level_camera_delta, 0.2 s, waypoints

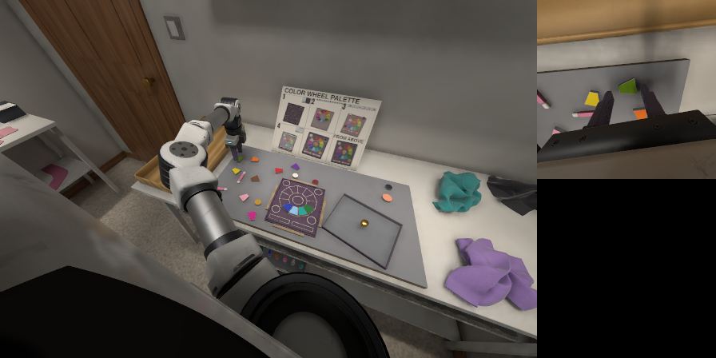R -141 544 629, 0 100 0, 22 0 98, 47. Base. Camera 1361, 0 75 66, 100 0 0

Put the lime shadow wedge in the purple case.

R501502501500500500500
